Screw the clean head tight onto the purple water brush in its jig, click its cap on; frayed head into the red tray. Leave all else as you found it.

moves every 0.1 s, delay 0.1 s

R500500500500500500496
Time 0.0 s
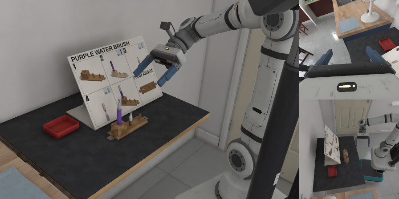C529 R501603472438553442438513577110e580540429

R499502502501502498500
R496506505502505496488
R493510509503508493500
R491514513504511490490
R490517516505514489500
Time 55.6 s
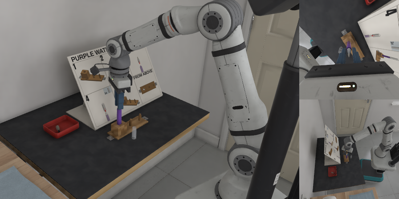C529 R477646500500600500452500588020e547549452

R500500500500439501500
R500499500500440501500
R501499500500440500500
R501500500500440500500
R500500499500440500500
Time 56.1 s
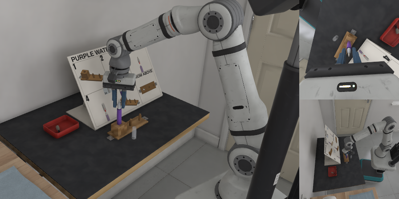C529 R477646500500600500400500503020e547549452

R500500500500440500500
R500500500500440500500
R500500500500440500500
R500500500500440500500
R500499500500439500500
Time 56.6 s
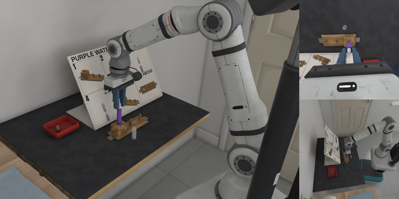C529 R477646500500600499447499415020e547549452

R500500500500439500500
R500500500500440500500
R500500500500440500500
R500500500500440500500
R500500500500440501500
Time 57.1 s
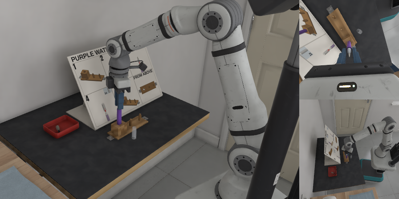C529 R477646500500600499547499412020e547549452

R500500500500440501500
R500499500500440500500
R501499500500439500500
R500500499500439500500
R500500500500440501500
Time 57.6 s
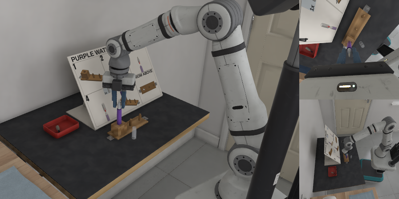C529 R477646500500600499600499497020e547549452

R500500500500440501500
R500500500500452500500
R501500500500474500500
R500500500
hold
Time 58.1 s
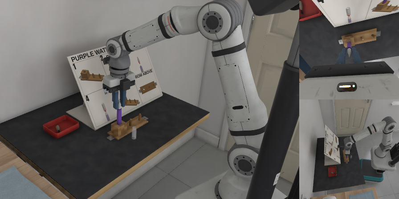C529 R477646500500600500575500566020e547549452

hold
R500500500500501500480
hold
R500499500500500500500
hold
hold
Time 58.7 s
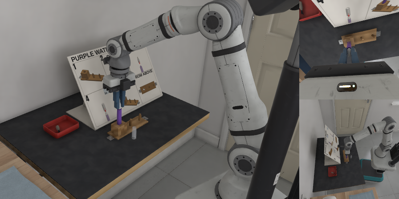C529 R477646500500600499576500565011e547549452

hold
R500500500500504500500
R500500500500523500500
R500500500500545500500
R500500500500557500500
R500500500500560500500
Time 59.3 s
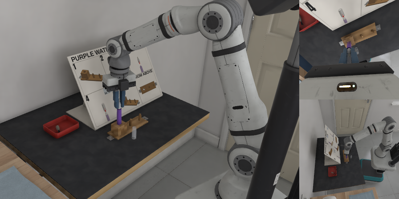C529 R477646500500600499592500540011e547549452

R500500499500560500500
R500500499500560500500
R500500500500560499500
R500500500500560499500
R500500500500560500500
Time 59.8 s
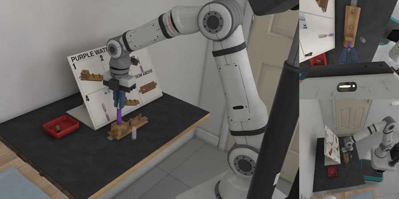C529 R477646500500600500581500441011e547549452

R500500500500561500500
R500500500500561500500
R500500500500560500500
R500500500500560500500
R500500500500560500500
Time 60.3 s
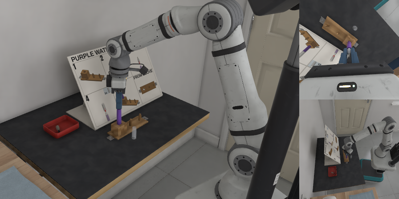C529 R477646500500600500490500401011e547549452

R500500500500560500500
R500500500500560500500
R500500500500561500500
R500500500500561500500
R500500500500560500500
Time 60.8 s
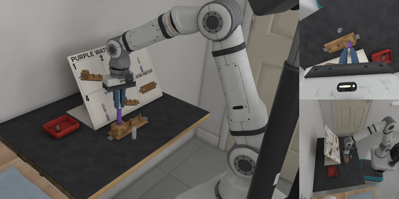C529 R477646500500600500409500459011e547549452

R500500500500560500500
R500500500500560500500
R500500500500560500500
R500500500500560500500
R500500500500560500500
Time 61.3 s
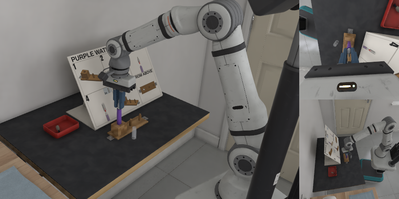C529 R477647500500600499418501558011e547549452

R500500500500561500500
R500500500500561500500
R500500500500560500500
R500500500500556500515
R500500500500537500509
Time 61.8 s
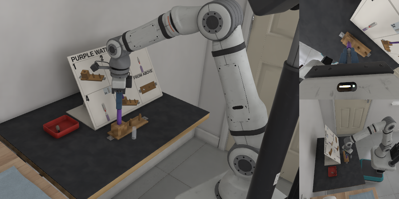C529 R477647500500600499509501600011e547549452

R500500500500516500500
hold
R500500500500496500500
R500500500500476500500
R500499500500455500500
